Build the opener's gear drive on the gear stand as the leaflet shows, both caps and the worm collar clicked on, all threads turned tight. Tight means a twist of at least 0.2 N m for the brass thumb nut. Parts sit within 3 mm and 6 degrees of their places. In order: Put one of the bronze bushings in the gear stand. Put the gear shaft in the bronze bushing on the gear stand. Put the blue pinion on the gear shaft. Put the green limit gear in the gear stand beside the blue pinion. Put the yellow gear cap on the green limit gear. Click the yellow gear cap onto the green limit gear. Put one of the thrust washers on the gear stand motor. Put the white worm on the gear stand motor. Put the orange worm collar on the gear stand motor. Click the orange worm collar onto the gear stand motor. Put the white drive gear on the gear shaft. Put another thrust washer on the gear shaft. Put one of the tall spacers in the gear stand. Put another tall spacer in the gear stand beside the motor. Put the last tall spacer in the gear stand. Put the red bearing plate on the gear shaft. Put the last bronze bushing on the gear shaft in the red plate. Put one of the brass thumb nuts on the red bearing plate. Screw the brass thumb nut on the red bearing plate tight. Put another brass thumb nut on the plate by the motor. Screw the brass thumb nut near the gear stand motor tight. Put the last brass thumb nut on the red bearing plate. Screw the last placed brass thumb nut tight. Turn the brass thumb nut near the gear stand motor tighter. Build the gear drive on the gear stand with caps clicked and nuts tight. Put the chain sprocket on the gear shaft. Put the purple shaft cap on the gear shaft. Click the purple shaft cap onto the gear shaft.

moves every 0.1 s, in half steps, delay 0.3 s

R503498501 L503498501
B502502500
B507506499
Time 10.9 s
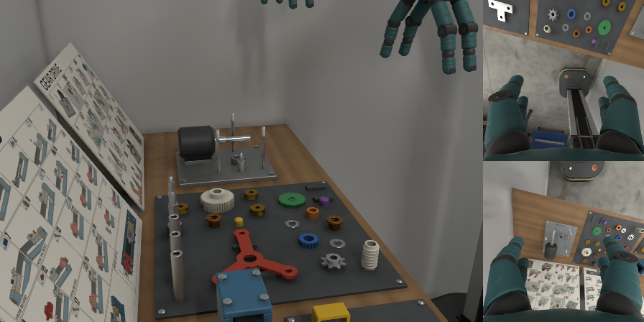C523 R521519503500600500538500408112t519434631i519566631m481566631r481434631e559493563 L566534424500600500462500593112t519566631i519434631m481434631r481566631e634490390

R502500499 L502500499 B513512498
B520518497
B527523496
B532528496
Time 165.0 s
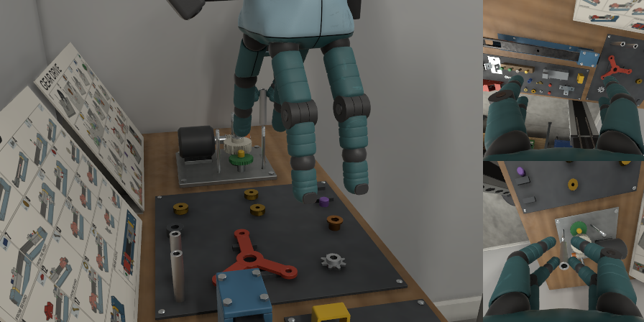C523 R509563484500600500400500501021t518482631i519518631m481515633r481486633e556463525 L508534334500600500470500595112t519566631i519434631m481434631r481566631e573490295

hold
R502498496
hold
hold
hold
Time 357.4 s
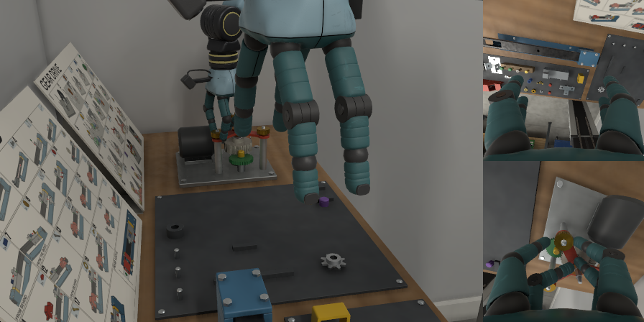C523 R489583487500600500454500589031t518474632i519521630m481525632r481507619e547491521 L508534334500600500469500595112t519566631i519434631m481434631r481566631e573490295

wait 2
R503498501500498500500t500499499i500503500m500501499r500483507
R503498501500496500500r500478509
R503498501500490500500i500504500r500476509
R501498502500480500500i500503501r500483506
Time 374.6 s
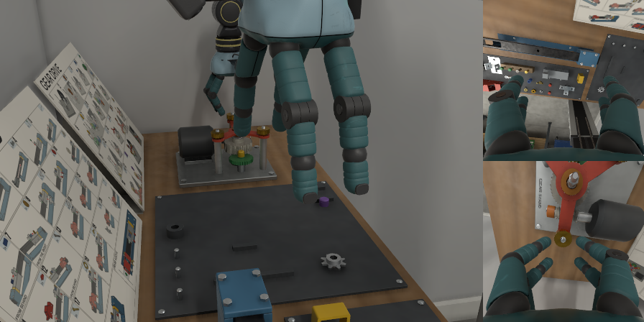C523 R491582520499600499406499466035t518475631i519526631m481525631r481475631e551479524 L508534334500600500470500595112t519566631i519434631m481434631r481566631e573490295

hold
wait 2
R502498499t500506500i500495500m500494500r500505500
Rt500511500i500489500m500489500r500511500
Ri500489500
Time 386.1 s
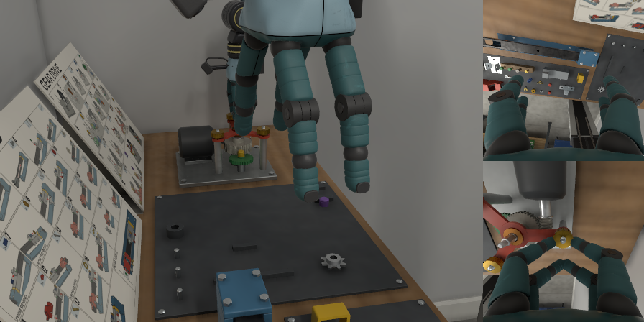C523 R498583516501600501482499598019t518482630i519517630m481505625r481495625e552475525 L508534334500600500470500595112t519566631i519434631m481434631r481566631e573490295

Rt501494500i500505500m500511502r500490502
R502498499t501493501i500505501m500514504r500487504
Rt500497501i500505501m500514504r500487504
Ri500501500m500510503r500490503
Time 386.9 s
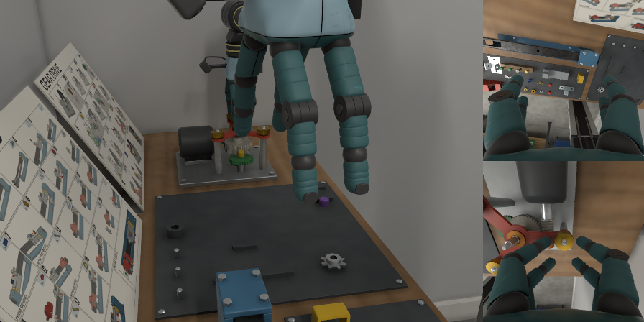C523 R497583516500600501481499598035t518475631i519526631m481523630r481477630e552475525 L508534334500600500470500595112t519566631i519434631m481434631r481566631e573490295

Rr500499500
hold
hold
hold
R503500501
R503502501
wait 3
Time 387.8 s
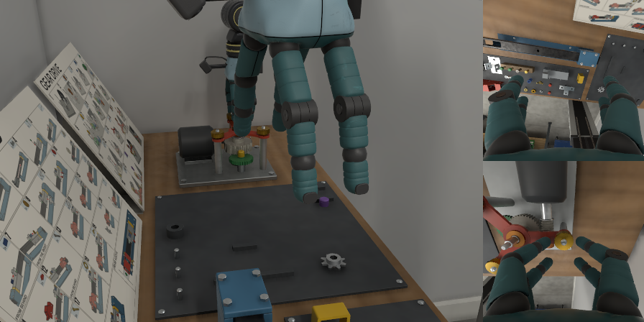C523 R497583516500600501481499598035t518474631i519526631m481525631r481475631e552475525 L508534334500600500470500595112t519566631i519434631m481434631r481566631e573490295

R503480498500496500500
R503462498500492500500
R507446496500480500500
R512442489500470500500e517460503
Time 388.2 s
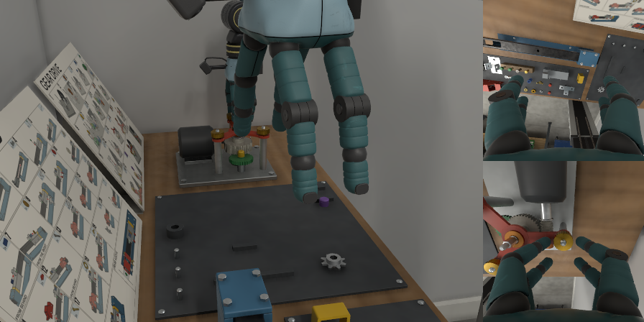C523 R497583516500600501481499598035t518474631i519526631m481525631r481475631e552475525 L508534334500600500470500595112t519566631i519434631m481434631r481566631e573490295

R519446478500462500500
R525454469500458500500
R529464461500456500500
R531474457499454498500
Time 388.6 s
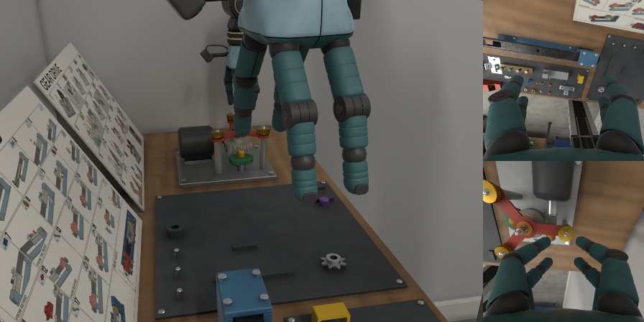C523 R498574515500600501467499594035t518474631i519525631m481525631r481475631e555468525 L508534334500600500470500595112t519566631i519434631m481434631r481566631e573490295

R532484454499454498500
R532492454499454498500
R531502453497454499500
R531510453498454501500
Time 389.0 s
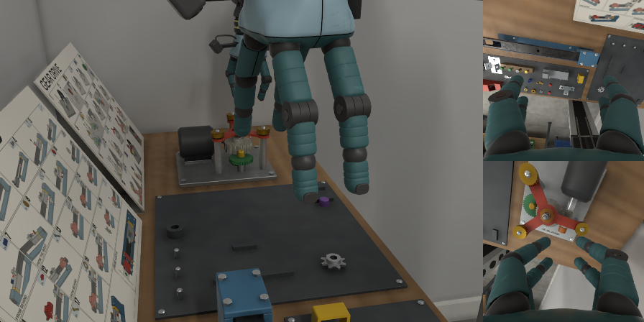C523 R503569508500600501443499582035t518474631i519525631m481525631r481475631e557462525 L508534334500600500470500595112t519566631i519434631m481434631r481566631e573490295

R531518453500454500500
R530524455500456500500
R527528458499460498500
R523530463499466498500
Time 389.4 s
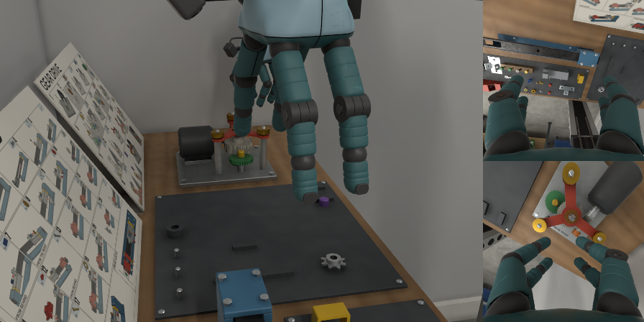C523 R508570500499600500423499564035t518474631i519525631m481525631r481475631e557462525 L508534334500600500470500595112t519566631i519434631m481434631r481566631e573490295

R518528473500474500500
R512526482500482500500
R506526491
R505530497
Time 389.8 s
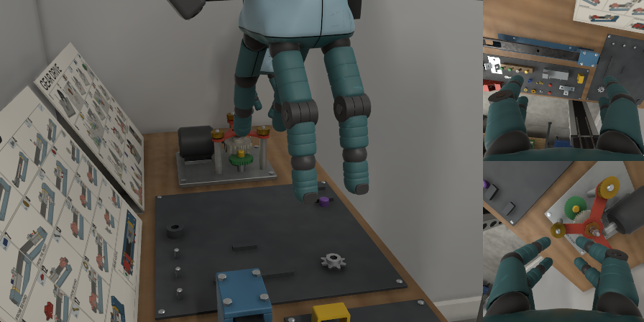C523 R511576494500600500412500547035t518474631i519525631m481525631r481475631e555466525 L508534334500600500470500595112t519566631i519434631m481434631r481566631e573490295

R504530499
R503528501
R502518499
R502510499
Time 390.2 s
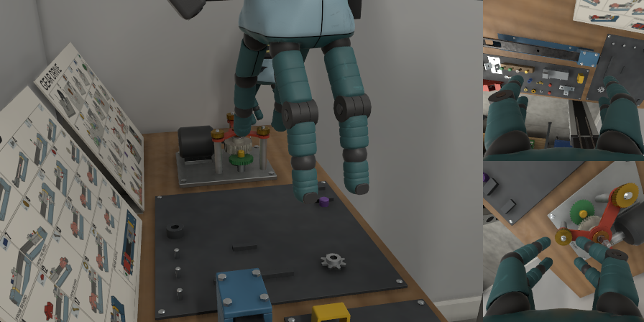C523 R512581493500600500410500543035t518474631i519525631m481525631r481475631e554470525 L508534334500600500470500595112t519566631i519434631m481434631r481566631e573490295

hold
hold
hold
Rt500506500i500495500m500495500r500506500
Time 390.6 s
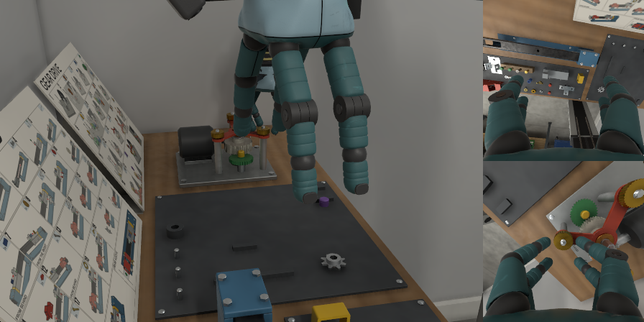C523 R512583493500600500410500543035t518474631i519525631m481525631r481475631e553472525 L508534334500600500470500595112t519566631i519434631m481434631r481566631e573490295

Rt500505499i500496499m500496499r500504499
Rt500513496i500480494m500481494r500520494
Rt500505500i500496500m500496500r500504500
Rt500498501i500502501m500498501r500502501
Rm500501503r500499503
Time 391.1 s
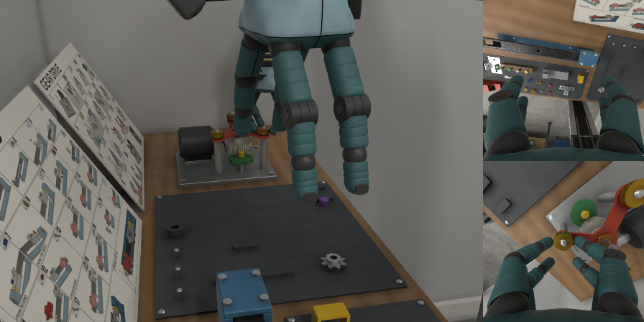C523 R512583493500600500410500543025t518480630i519520630m481519630r481481630e553472525 L508534334500600500470500595112t519566631i519434631m481434631r481566631e573490295

Rt501501500i500499500m500500501r500500501
Rt501515495i500479493m500482493r500518493
Rt500526488i500463480m500467480r500533479
Rt500531482i500456470m500462471r500539470
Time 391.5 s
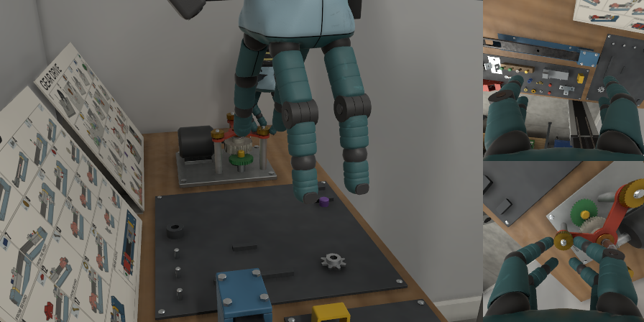C523 R512583493500600500410500543027t518478631i519522631m481516631r481484631e553472525 L508534334500600500470500595112t519566631i519434631m481434631r481566631e573490295

Rt500530483i500457471m500471477r500530476
Rt500530484i500457470m500470477r500530477
hold
hold
R503496498500518500500
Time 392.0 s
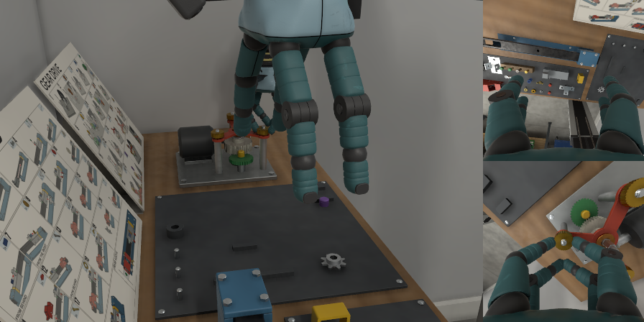C523 R512583493500600500410500543020t518483630i519519630m481505626r481495626e553473525 L508534334500600500470500595112t519566631i519434631m481434631r481566631e573490295

R507496496500532500500
R505496497500530500500
hold
R502498499498508501500
hold
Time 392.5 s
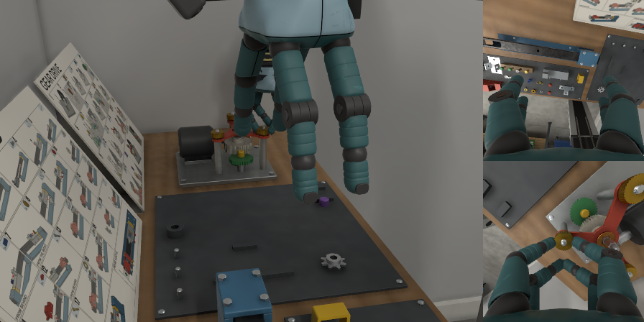C523 R512583493500600500414500552020t518483630i519519630m481505626r481495626e553473525 L508534334500600500470500595112t519566631i519434631m481434631r481566631e573490295

hold
R503496501500502500500
hold
hold
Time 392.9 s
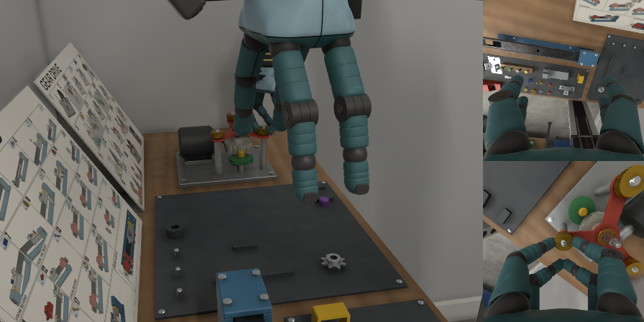C523 R512583492500600500417500556020t518483630i519519630m481505626r481495626e553472525 L508534334500600500470500595112t519566631i519434631m481434631r481566631e573490295

Rt501516493i500475488m500484490r500517490
Rt500501500i500501500m500499500r500500499
Rt500498500i500502500m500502500r500498500
R502498499t500496500i500504500m500504500r500496500
Rt500493500i500506500m500512502r500489502
Rt501492500i500506500m500514503r500486503
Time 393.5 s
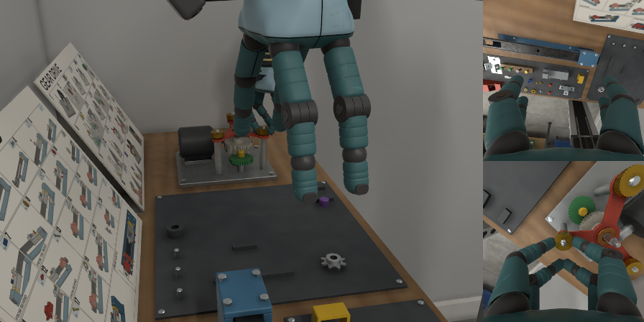C523 R512583493500600500417500556023t518481630i519520631m481506627r481494627e553472525 L508534334500600500470500595112t519566631i519434631m481434631r481566631e573490295

Rt501496500i500503500m500514503r500486503
Rt501500500m500510502r500490502
Rt500502501m500506502r500494502
Rt500501501m500504501r500496501
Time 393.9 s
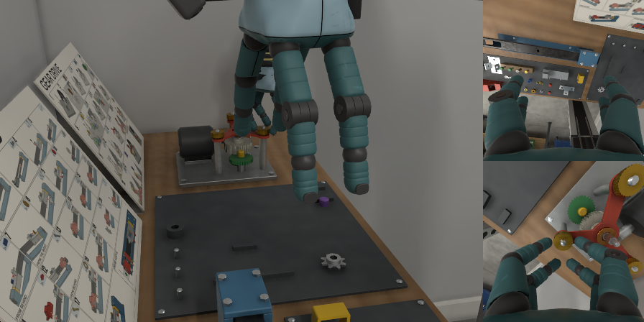C523 R512583493500600500417500556036t518474630i519526631m481517629r481483629e553472525 L508534334500600500470500595112t519566631i519434631m481434631r481566631e573490295

hold
hold
R503476498t500496500i500504500m500505500r500495500
R504456492500502500500m500505500
R509448463500506500500t500496500
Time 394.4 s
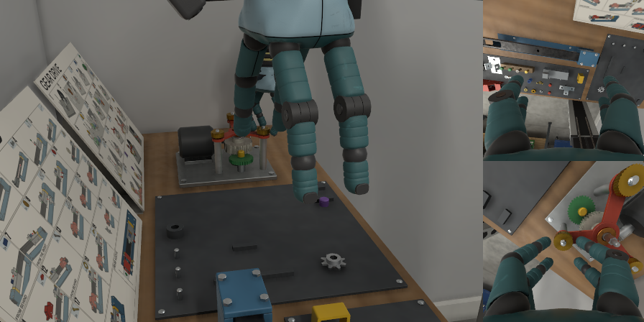C523 R512583493500600500417500556036t518474631i519526631m481525631r481475631e553472525 L508534334500600500470500595112t519566631i519434631m481434631r481566631e573490295

R516456427500510500500
R522474393500512500500
R524488375500514500500
R525500365500516500500
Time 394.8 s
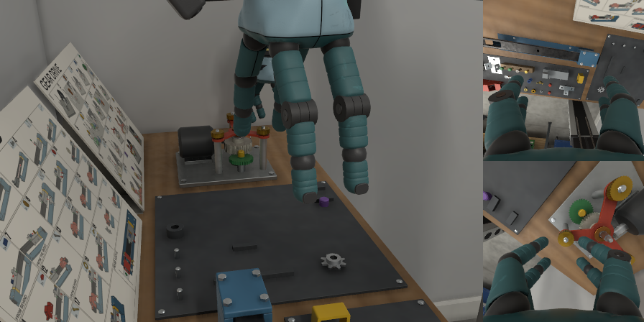C523 R513576487500600500419500559043t518470631i519529631m481529631r481471631e554469525 L508534334500600500470500595112t519566631i519434631m481434631r481566631e573490295

R525506362500516500500
R527514361500518500500
R527518361498518501500
R527524361498518501500e463634428
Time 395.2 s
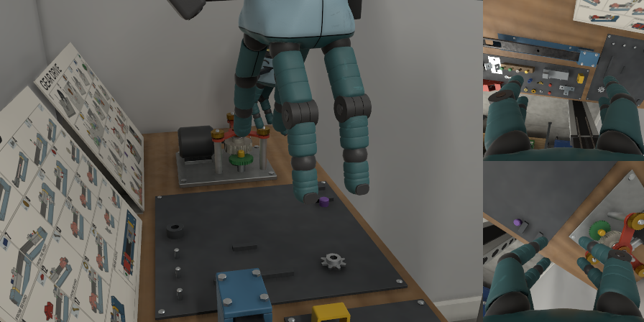C523 R517576466500600500424500565044t518470631i519530631m481530631r481471631e550483524 L508534334500600500470500595112t519566631i519434631m481434631r481566631e573490295

R525528362498518501500
R526532364501518502500
R527536366501518502500
R526540367499518503500
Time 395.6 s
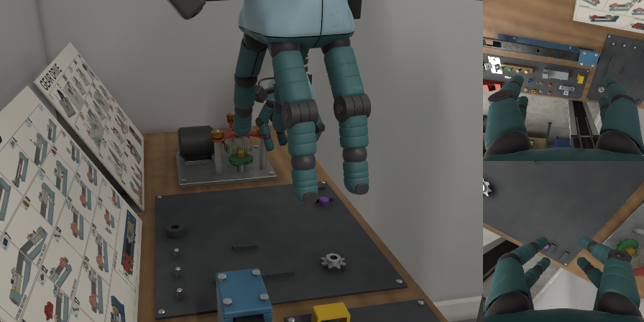C523 R520580443500600500432500573044t518470631i519530631m481530631r481471631e544506513 L508534334500600500470500595112t519566631i519434631m481434631r481566631e573490295

R527544368498516501500
R526546371498516501500
R526548374498514501500e497556381
R523544388498512501500
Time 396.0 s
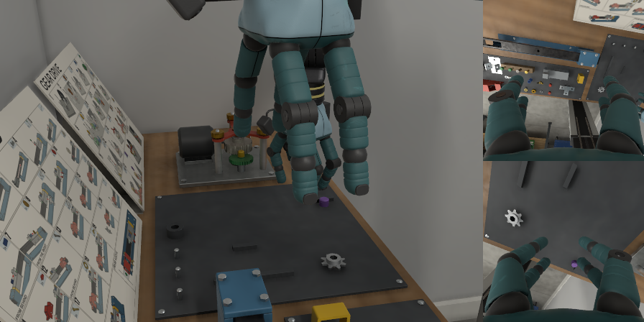C523 R524588418500600501441500581044t518470631i519530631m481530631r481471631e541524494 L508534333500600500470500595112t519566631i519434631m481434631r481566631e573490295

R519540407498510501500
R514536435498508501500
R512532461
R507520481
